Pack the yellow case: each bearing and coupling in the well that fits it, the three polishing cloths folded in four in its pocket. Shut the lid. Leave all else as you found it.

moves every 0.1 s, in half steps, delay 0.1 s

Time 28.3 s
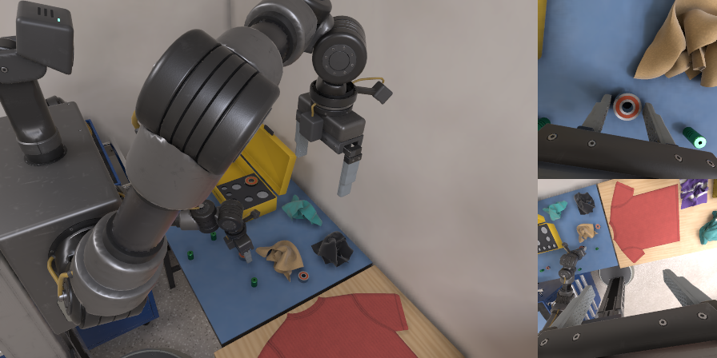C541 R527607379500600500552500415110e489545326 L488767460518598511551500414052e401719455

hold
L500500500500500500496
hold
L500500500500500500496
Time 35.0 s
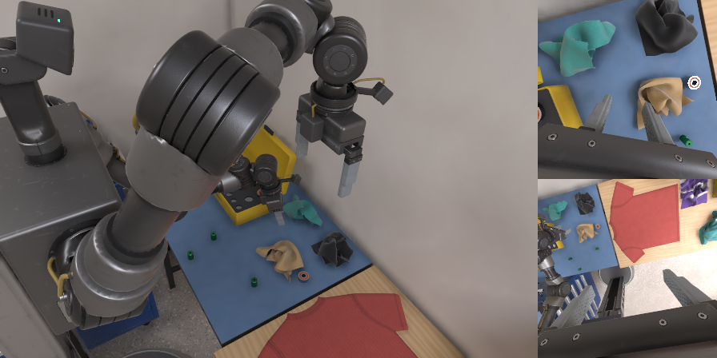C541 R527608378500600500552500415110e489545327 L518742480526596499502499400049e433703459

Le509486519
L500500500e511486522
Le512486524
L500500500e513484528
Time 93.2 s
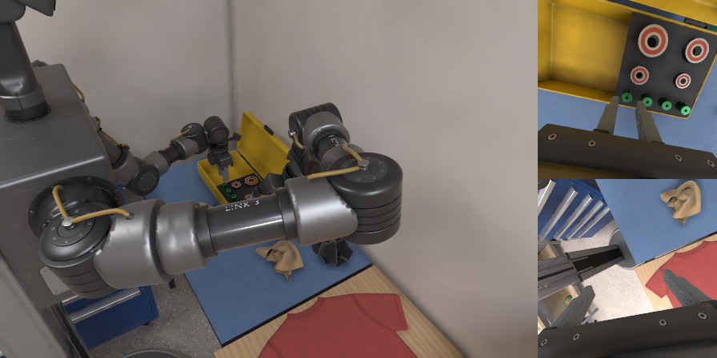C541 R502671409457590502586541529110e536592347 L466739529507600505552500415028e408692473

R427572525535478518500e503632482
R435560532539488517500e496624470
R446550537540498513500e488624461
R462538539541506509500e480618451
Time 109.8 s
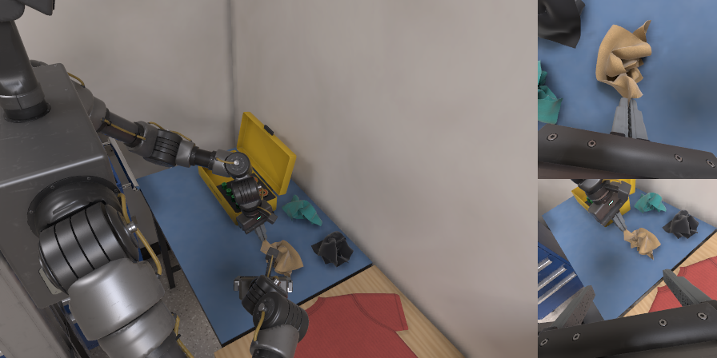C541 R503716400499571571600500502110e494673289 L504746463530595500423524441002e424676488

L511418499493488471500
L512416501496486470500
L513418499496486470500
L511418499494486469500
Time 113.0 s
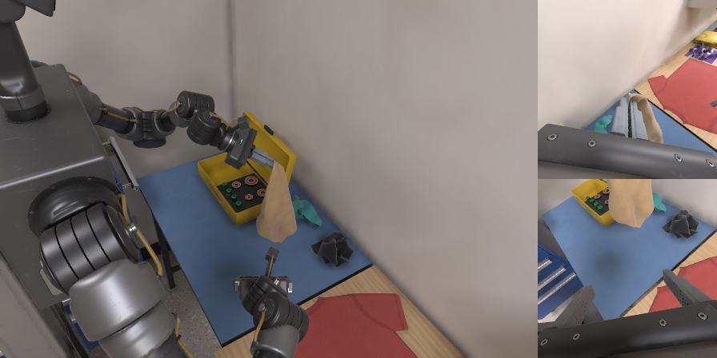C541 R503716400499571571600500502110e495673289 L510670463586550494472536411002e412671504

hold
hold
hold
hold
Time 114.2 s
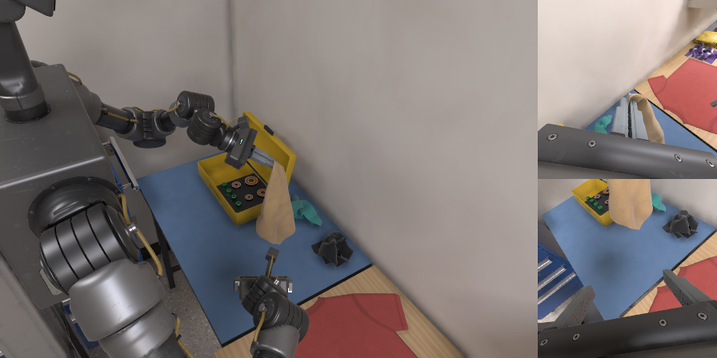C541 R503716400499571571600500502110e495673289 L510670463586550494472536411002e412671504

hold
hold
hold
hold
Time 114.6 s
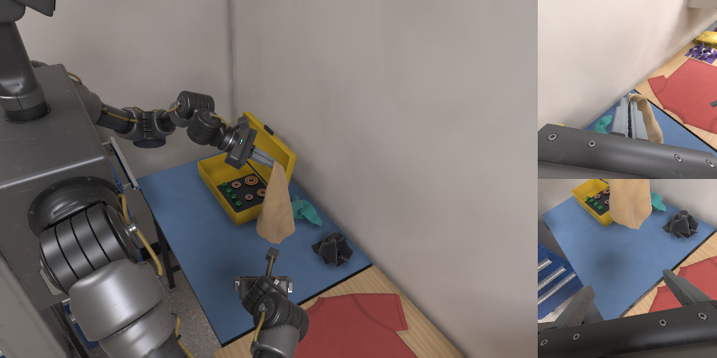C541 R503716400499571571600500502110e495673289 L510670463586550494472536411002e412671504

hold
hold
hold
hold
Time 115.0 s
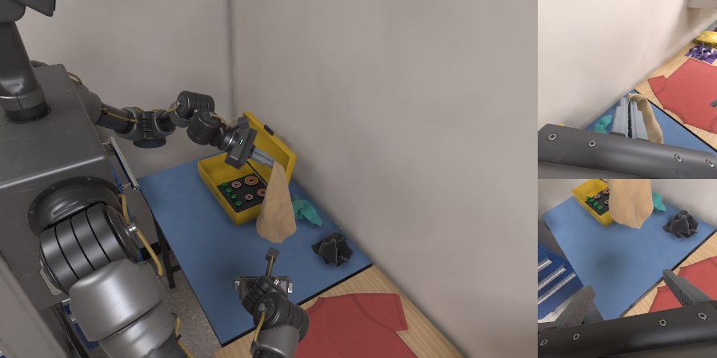C541 R503716400499571571600500502110e495673289 L510670463586550494472536411002e412671504

hold
hold
hold
hold
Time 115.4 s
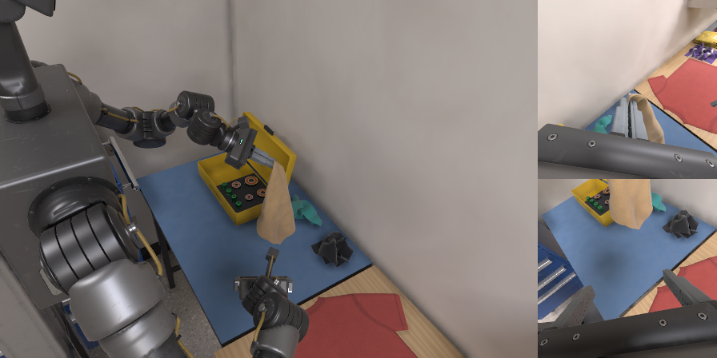C541 R503716400499571571600500502110e495673289 L510670463586550494472536411002e412671504

hold
hold
hold
hold
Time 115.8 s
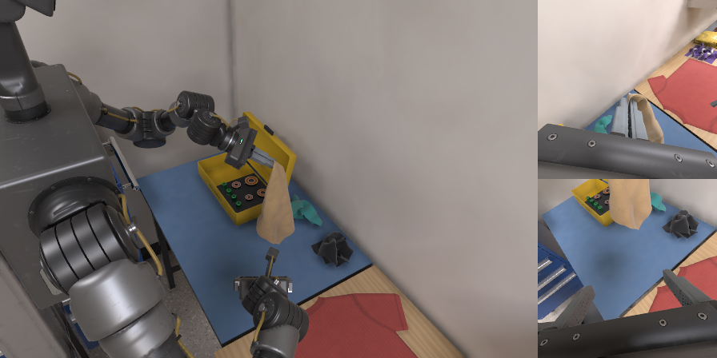C541 R503716400499571571600500502110e495673289 L510670463586550494472536411002e412671504

hold
hold
hold
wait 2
R499498510509504498494 L502492499
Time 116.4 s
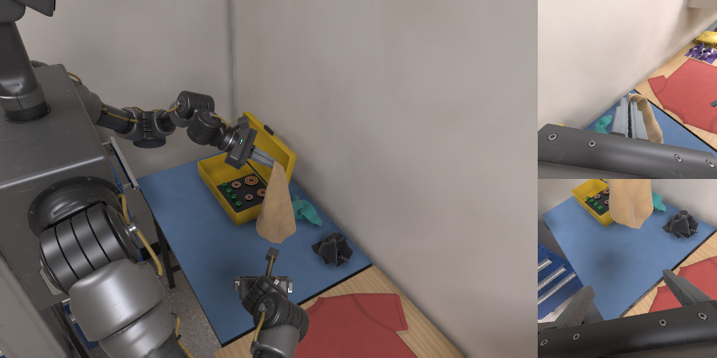C541 R503716400499571571600500502110e495673289 L510670463586550494472536411002e412671504

R501496519519510497486 L505484497
R499498527526512497500 L508476494
R500496529530514496489 L510472494
R502496530533516494500 L512470495
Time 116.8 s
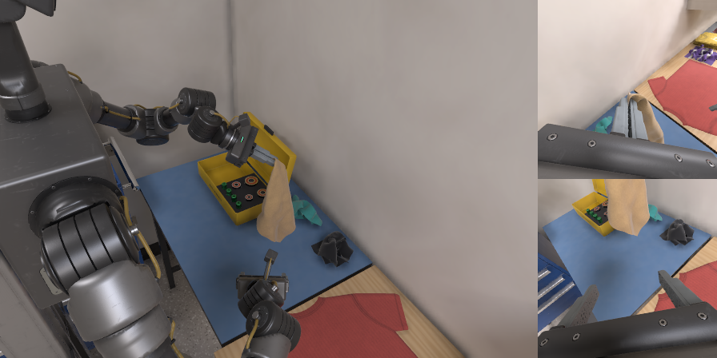C541 R503716403503563578600499497096e488677288 L511667462586550494473536411002e416669505

R502494530533516494492 L512472495e533456517
R502494530533516494500 L510472494e532452521
R502494530533516494492 L509472498e530450521
R503494528533516494500 L509474496e529454514
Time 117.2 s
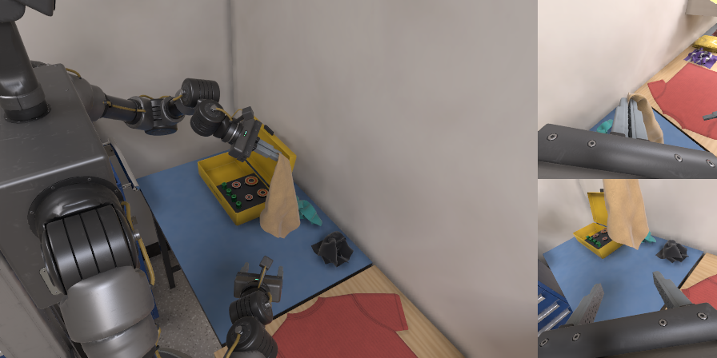C541 R504715409514544589599497486080e473684288 L513661461586550494473537411002e422661508

R505492528531516494492 L512474495e528454512
R505494526533518494500 L515476492e526456509
R505494526533516494495 L515476492e525458507
R507494529531516492500 L513476489e524460504
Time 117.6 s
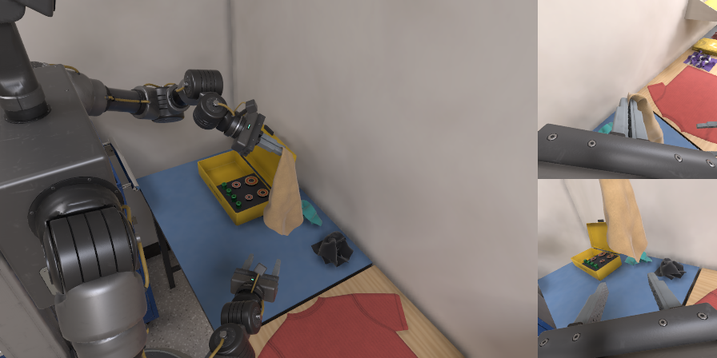C541 R505714415525522594597498474064e460691293 L515656460586550494473536411002e428651511

R509494536528516489497 L513478489e524462503
R514496541528518489500 L516482488e523464500
R518494547528518487497 L516484488e523466500
R522494548527518485500 L516482486e521466498
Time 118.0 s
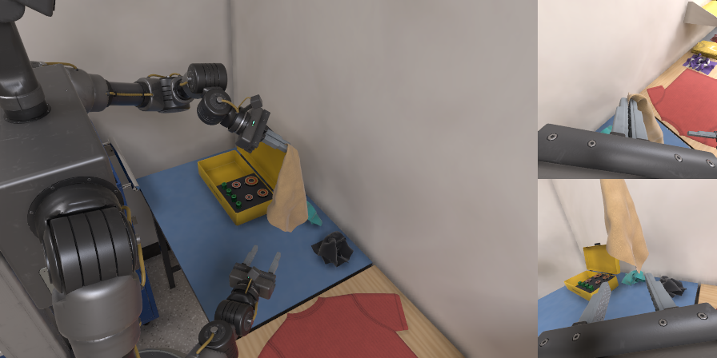C541 R507713422537500593593498463056e450697304 L518652458586550494473536411002e433644511

R523494546527516485500 L516484486e522468496
R523492544527516485500 L519484484e522470494
R523494544527518487495 L519488483e521472493
R523494544527518487500 L519486483e521470493
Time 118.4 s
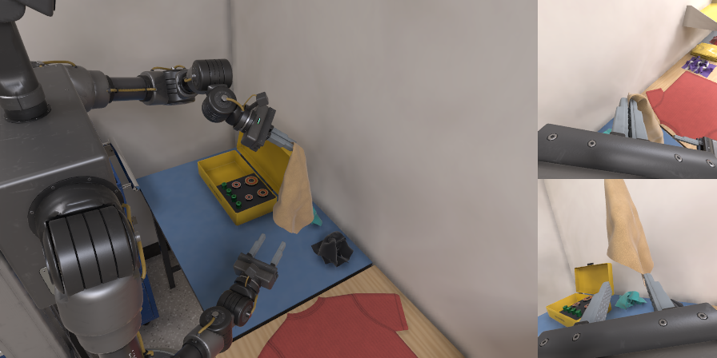C541 R512711433547475585587497451048e447702325 L523648454586550494473536411002e438636510

R522496541525516486500 L517488484e519470493
R519496536522514487500 L514488487e516472494
R516494531520514489497 L513488489e514474495
R511496526515510492500 L511492489e512482495
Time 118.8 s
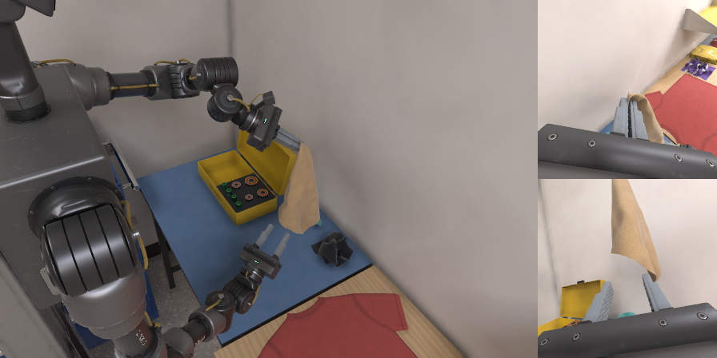C541 R516710441553457573581499441045e448701343 L526646451586550494473536411002e442630509

R507498519512508495500 L509494490
R504498509
R501500504502502499500
hold
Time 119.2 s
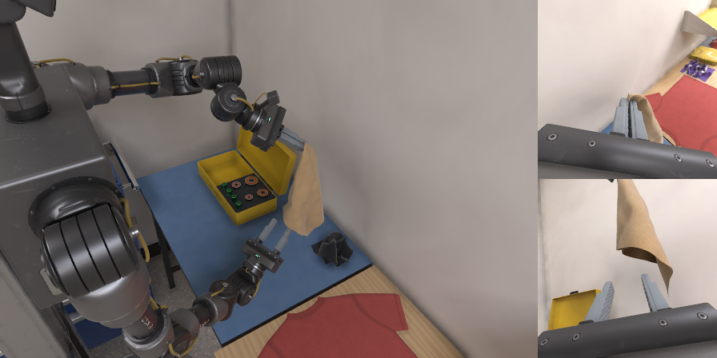C541 R517710444555450567578500437045e449701350 L528645450586550494472536411002e443629508

hold
hold
hold
hold
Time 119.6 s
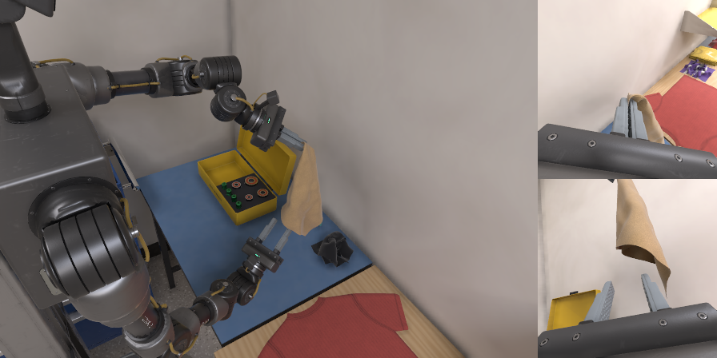C541 R517710444554450567578500437045e450701350 L528645450586550494472536411002e443629508

hold
hold
hold
hold
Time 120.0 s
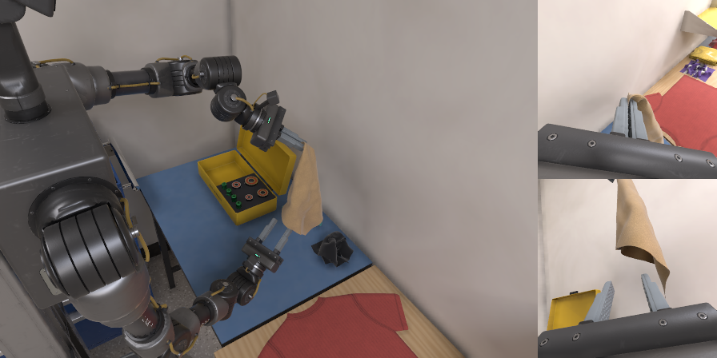C541 R517710444554450567578500437045e450701350 L528645450586550494472536411002e443629508

hold
hold
hold
hold
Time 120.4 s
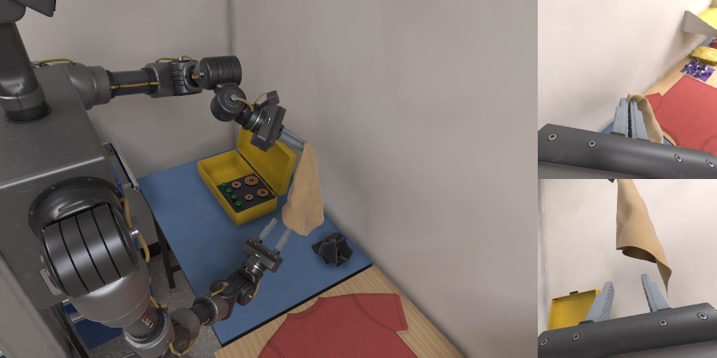C541 R517710444554450567578500437045e450701350 L528645450586550494472536411002e443629508

hold
hold
hold
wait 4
R504488507500502500497
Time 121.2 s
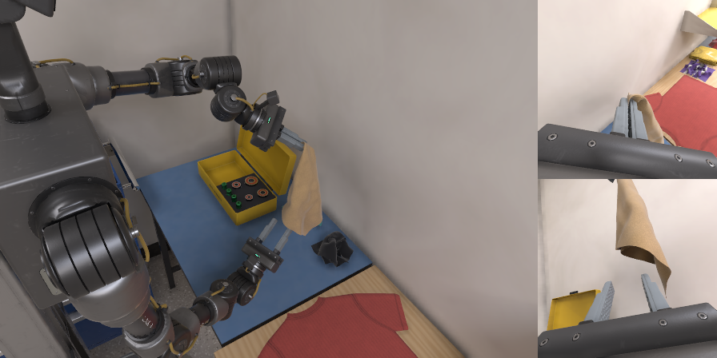C541 R517710444554450567578500437045e450701350 L528645450586550494472536411002e443629508

R508474515501504498493
R511464522502506499500
R513460527502508499492
R514456531502508499500
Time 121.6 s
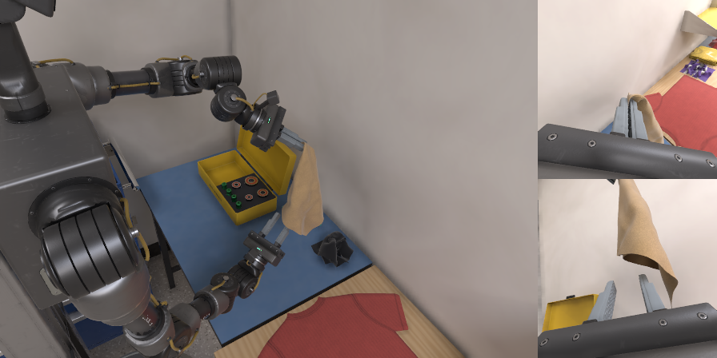C541 R519704448557449565575500434034e449700353 L528645450586550494472536411002e443629508

R513460528502506499500
R508474517502504499500
Re509496505
R500498500
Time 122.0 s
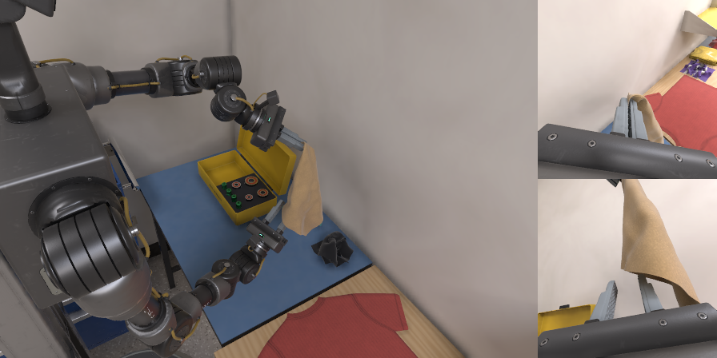C541 R521698452558447562573500432034e449699357 L528645450586550494472536411002e443629508

R503484503501504498497
R508468510502506499500
R509460513503508497500e507496512
R506464508503508497500e510498509
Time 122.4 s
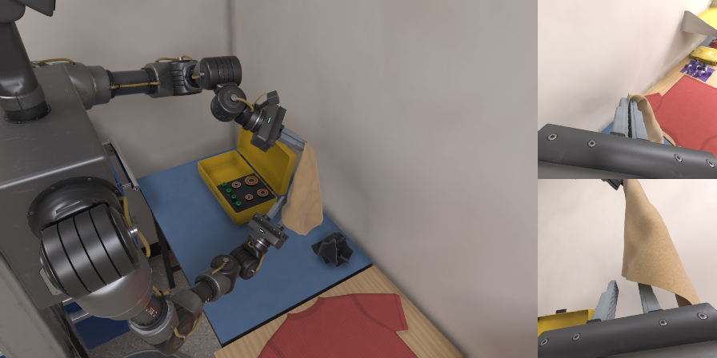C541 R522693454560446559571500429031e451698359 L528645450586550494473536411002e443629508

R505470504503506497500e509498505
R504476501502504499500e505498504
R502486499
hold
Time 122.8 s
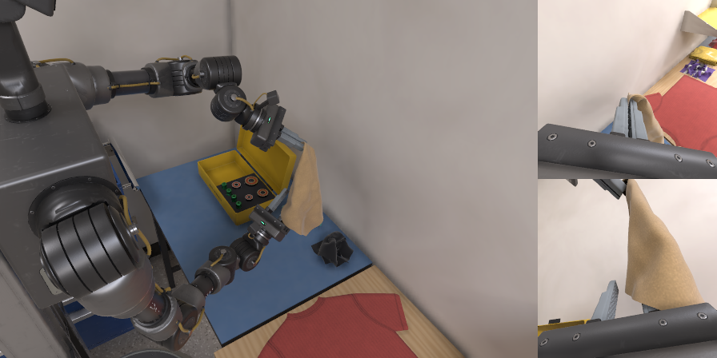C541 R523688454561444557569500427031e452698359 L528645450586550494472536411002e443629508

R500498500
hold
hold
hold
hold
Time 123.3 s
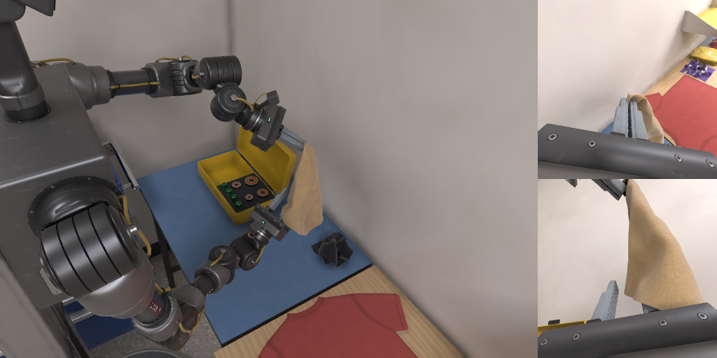C541 R523688454561444557569500427031e452698359 L528645450586550494472536411002e443629508

hold
R500500500500500500469
hold
hold
hold
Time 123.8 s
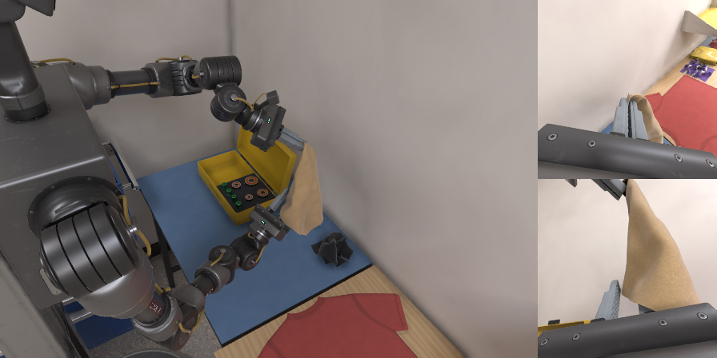C541 R523688454561444557569500427010e452698359 L528645450586550494472536411002e443629508

hold
hold
hold
hold
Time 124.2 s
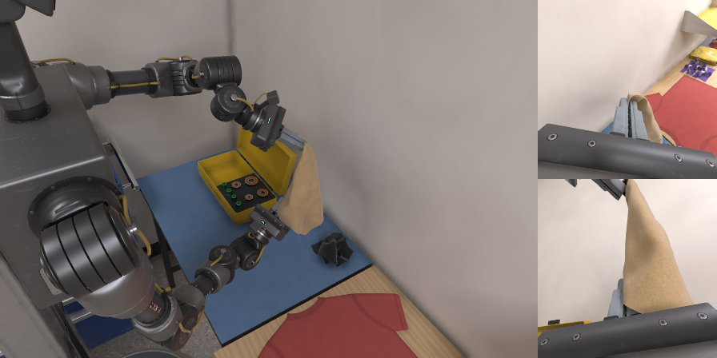C541 R523688454561444557569500427002e452698359 L528645450586550494472536411002e443629508

hold
hold
hold
R497500495490502497500 L494504507504500501500
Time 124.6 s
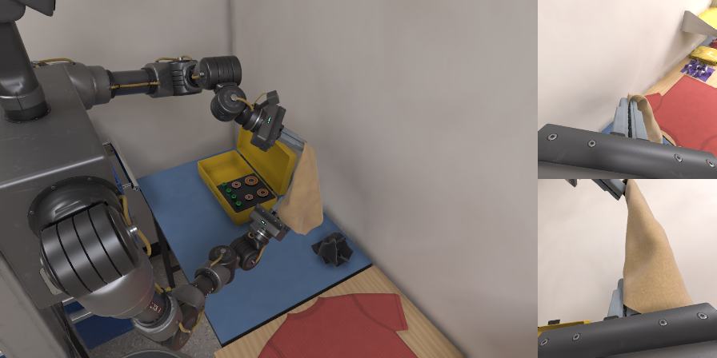C541 R523688454561444557569500427002e452698359 L528645450586550494472536411002e443629508

R495502488481502495500 L488510513507500504500e496478513
R495502482474504495500 L483516516511502507500e493464517
R493502479470504496500 L483518518512502508500e493454519
R493502479468504495500 L480520519512502508500e492458523
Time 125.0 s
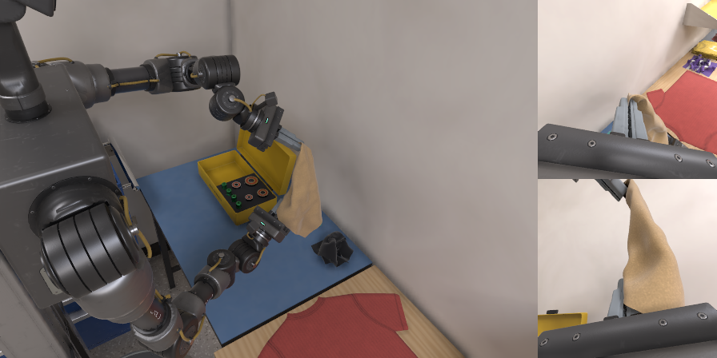C541 R523688452560449562567490427002e453700353 L526647452585552495471540413002e442625510

R491504481467504493500 L480520521511502507500e490468514
R493504481467504493500 L481520524512502510500e494470515
R493504481468504495500 L481520524512502510500e493464511
R495504480468504495500 L480520521512504510500e491470510
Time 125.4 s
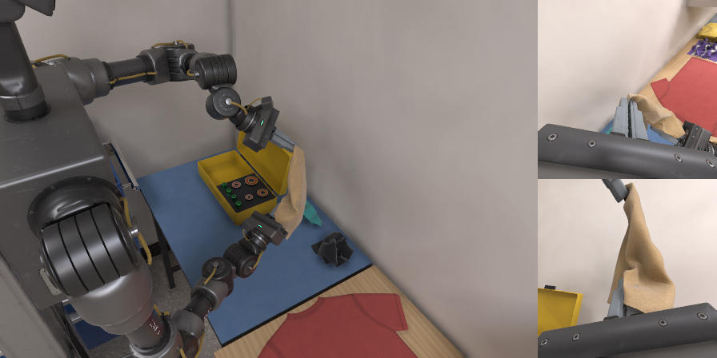C541 R521689448561462570564471429002e455701341 L522651456582557499468545417002e440618514

R493502479469504493500 L480520519512504508500e491472510
R494504478467504493500 L480522519512502508500e495470509
R493502479468504495500 L482520520512502508500e496472505
R496504478468504495500 L483522518512502508500e499472504
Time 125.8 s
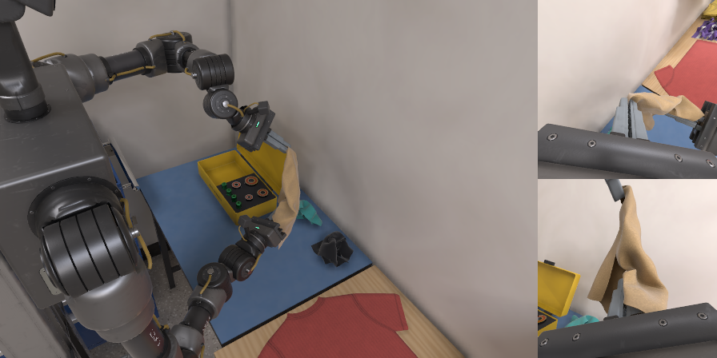C541 R520690444562476575561453436002e457701332 L518655461579562502463550422002e439612516

R495506480468504495500 L481526517512502510500e499470502
R497506482467504493500 L480526519512502510500e499476502
R497508487467504493500 L478530521514504510500e496492501
R500508492468504495500 L476536520514504508500e498492501
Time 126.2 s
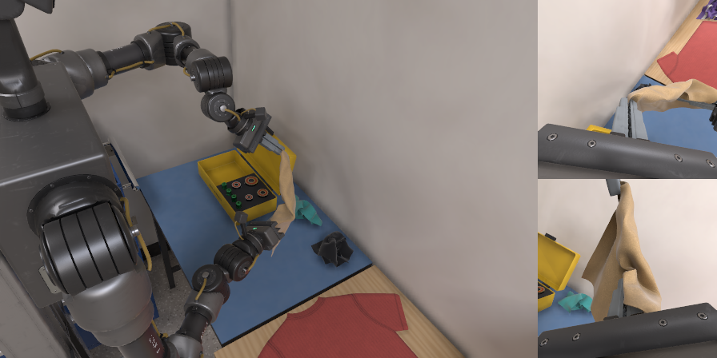C541 R519691440563492577557437447002e458700326 L514660464575566506459554427002e438607517

R501506496468504495500 L476536520514504508500e502480501
R501506496468504495500 L474540518516502511500
R502506494468504495500 L474540518516502511500
R502506494468504495500 L475542514516504511500e510500492
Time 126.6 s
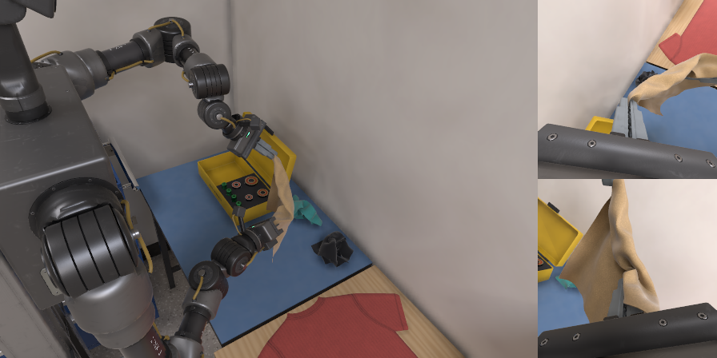C541 R519692439565507576553424461002e459701326 L509668469571570512453559434002e438604516

R502508494466504495500 L475544516516504511500e511486489
R502508494466504495500 L477542516516502511500e516492486
R502508494468504495500e485502531 L477544516514502510500e511506489
R502506494469506493500e483506539 L475542514514504510500e514500487
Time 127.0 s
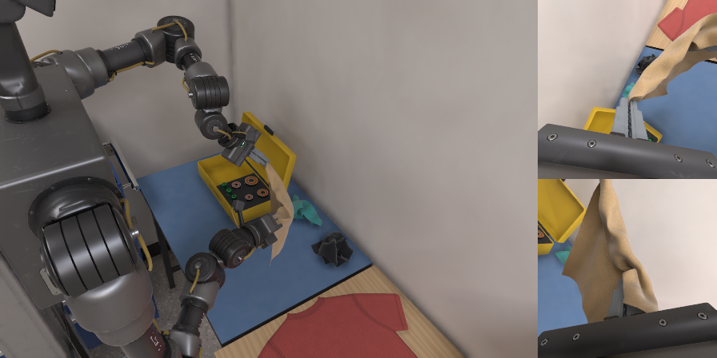C541 R520694437568523570548415481002e457700331 L503677472565573519447562442002e441604514

R502510492467506493500 L475546516514504510500e517492484
R502504492467506493500 L477538516516502509500
R502506492468504495500 L477542514516502509500
R502506492468504495500 L475542514514504510500e517506482
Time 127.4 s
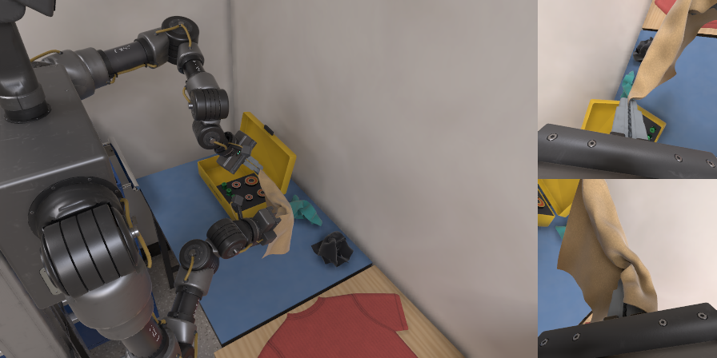C541 R520695436571533562544410497002e454701337 L499685475562575524442564449002e444604511

R502504494468504495500e473494561 L477540514514504510500e520496479
R499506496470504496500 L479534515512502508500e521496477
R500504494476504496500 L482530512511502507500e513510485
R500506494480504497500 L483526508509502507500
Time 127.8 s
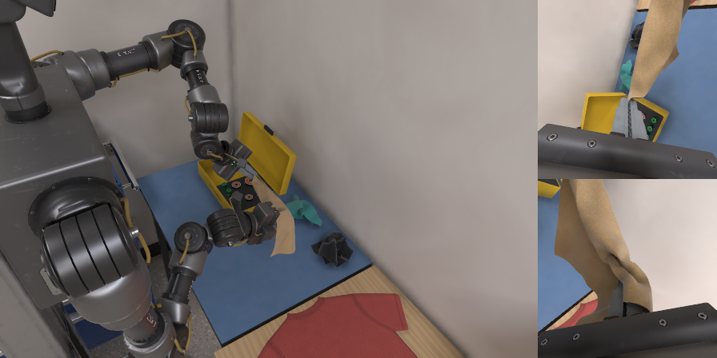C541 R520697434574544551541411517002e448700350 L494694478557576531437565457002e448605507

R501502496484504498500 L490518506507502504500
L495508503505500504500
L498504501
hold
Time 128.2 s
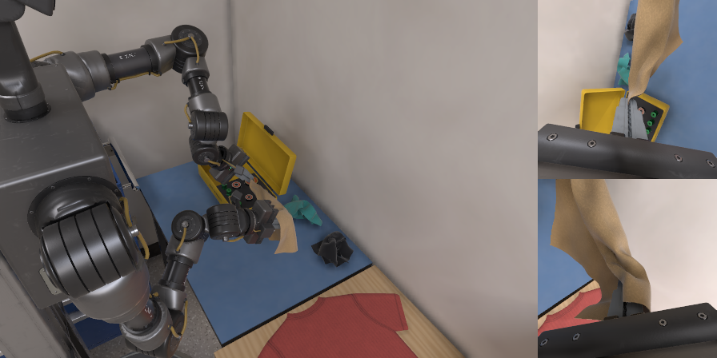C541 R520697434576547545540412524002e446699355 L492697479555577533434564460002e449607505

hold
hold
R500500500
hold
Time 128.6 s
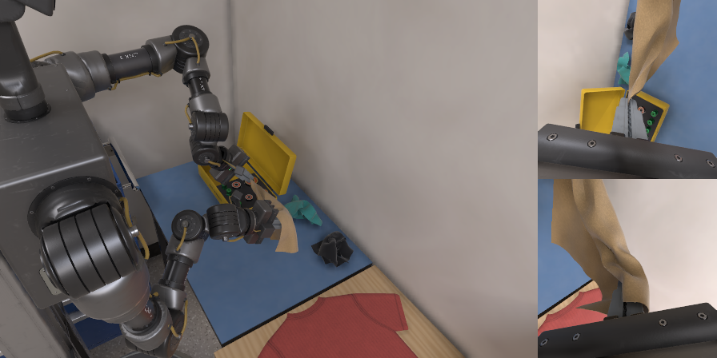C541 R520697434576547545540412524002e446699355 L492697479555577534434564461002e449607505

hold
hold
hold
hold
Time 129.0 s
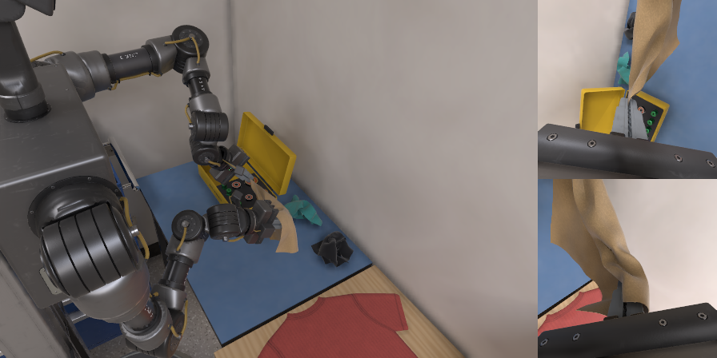C541 R520697434576547545540412524002e446699355 L492697479555577534434564461002e449607505

hold
hold
hold
hold
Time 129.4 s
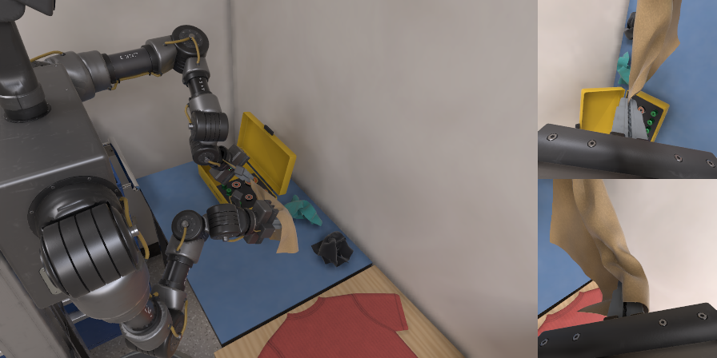C541 R520697434576547545540412524002e446699355 L492697479555577534434564461002e449607505

R495500496505494505500 L495500496495502496500
R491500495511490511500 L489502495489504493500
R486502492516486517500 L486502492484508491500
R484500491517484519500 L484502491482508491500
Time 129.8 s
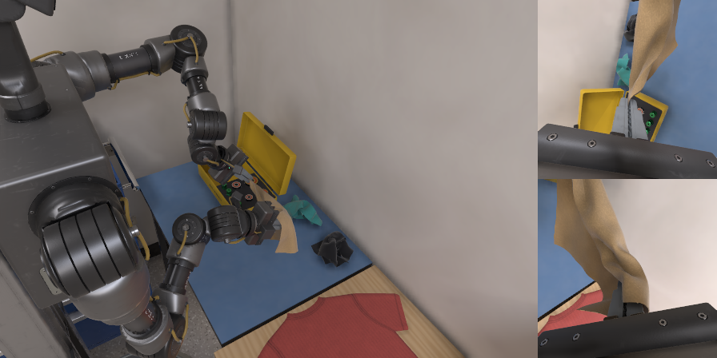C541 R520697433572548549543412522002e448700351 L491698479557576530435564459002e447608508

R482500491519482520500 L484500491482508489500
R482500491519482520500 L482500489482508489500
R482502491519482520500 L483500487482508489500
R480502490521482522500 L483500487480508488500
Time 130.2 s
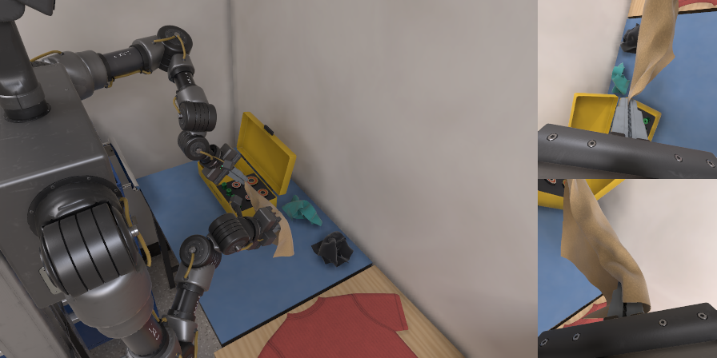C541 R516697432560550563552416516002e456701335 L488698477563575518437563455002e433613520

R477502492521482522500 L482500489480510488500
R475502491518482524500 L482498491480510488500
R474504489514482525500 L478500488477510492500
R471506486509482527500 L477500485476510496500
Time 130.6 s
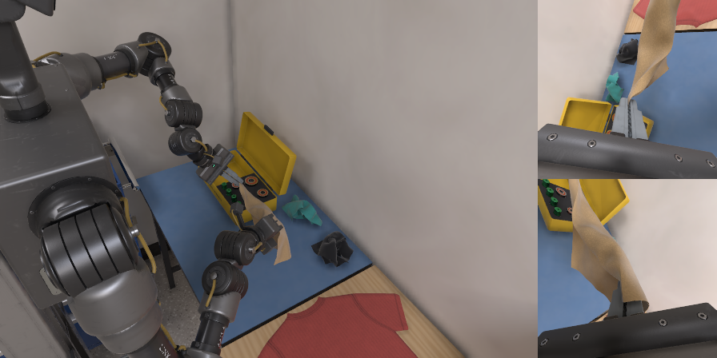C541 R512698429543548577564424512002e476694313 L484699475569572503439561449002e409624532

R469506483507482529500 L474504482476510497500
R468508481504482530500 L472504480473512499500
R468510481502482530500 L470506481473512499500e442508513
R467508483500482531500 L468506481473512501500e449504511
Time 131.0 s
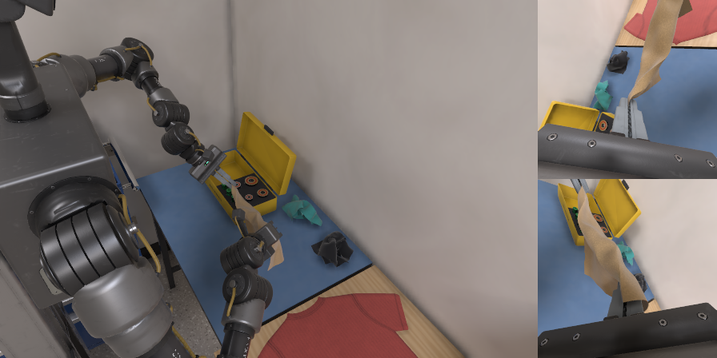C541 R506699426525551582576437517002e489685305 L478699471570570486436553444002e396628535

R465506482502482532500 L468506481473510501500e452508508
R465508482502484530500 L470506481475510501500
R460510479500486523500 L465508478479508500500
R457510474498490516500 L457510474484508500500
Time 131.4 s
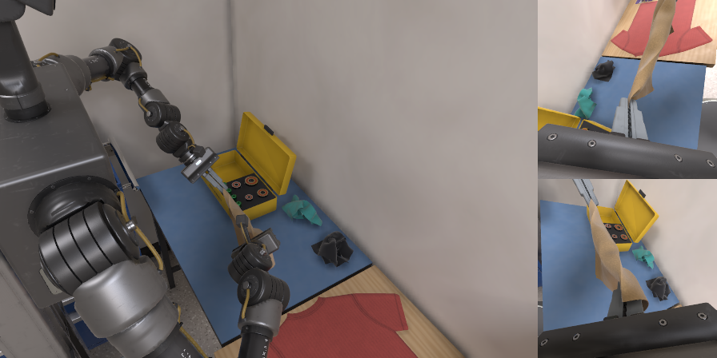C541 R500700423507553584584451524002e494680302 L473701468568567470432543440002e389629536

R450514470497494510500 L450514472
R446516469496496505500 L446516471
R450516472496498501500 L450516472
R456514473496500501500 L457514474
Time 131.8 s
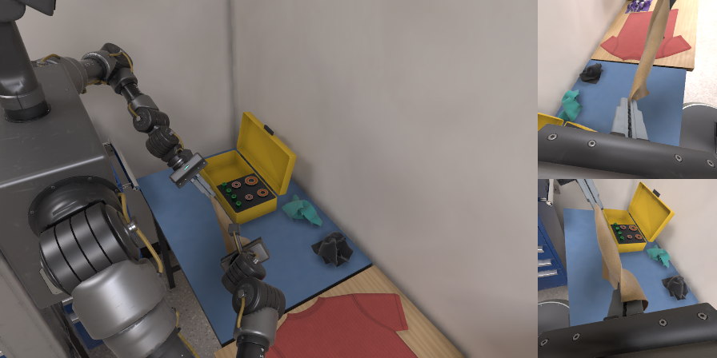C541 R491703417498555584586458529002e492679297 L463703462567564463430539440002e381634536

R467512478 L468512481
R477508485498500501500 L475508485e490510497
R488504492 L486504492
L495502496
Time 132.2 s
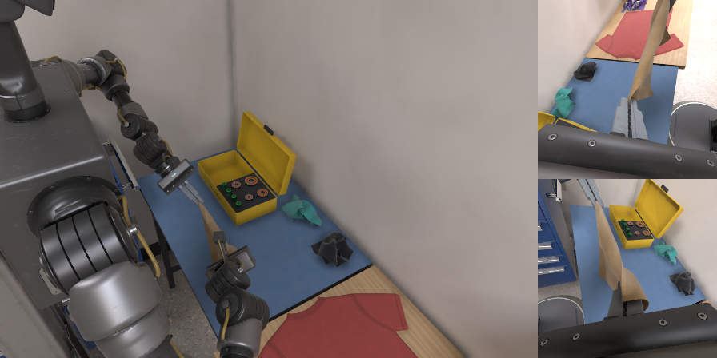C541 R483706412498557582586459530002e487680292 L455706457567564463430539440002e377638535

L500502500499500502500
hold
hold
hold
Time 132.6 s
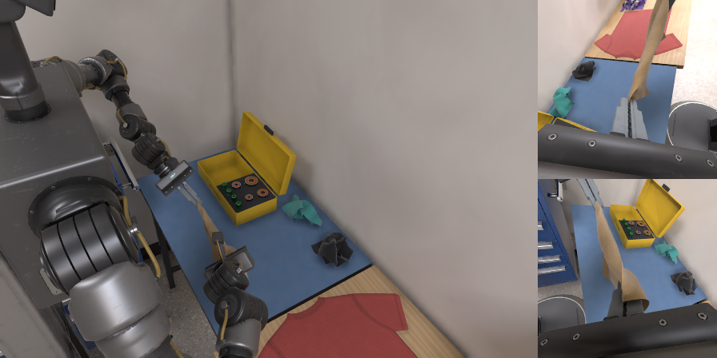C541 R483706412498557582586459530002e487680292 L455706457567565463430538440002e377638535

hold
hold
hold
hold
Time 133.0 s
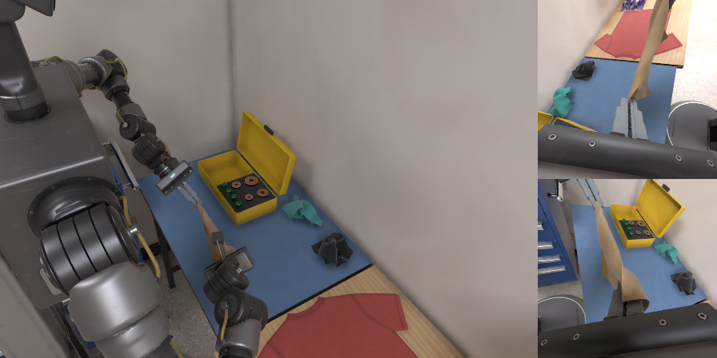C541 R483706412498557582586459530002e487680292 L455706457567565463430538440002e377638535

hold
hold
hold
hold
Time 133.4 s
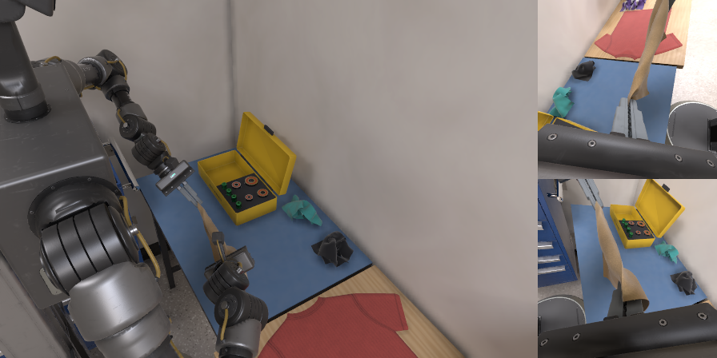C541 R483706412498557582586459530002e487680292 L455706457567565463430538440002e377638535

hold
hold
hold
hold
R496518499496500499500 L499504498
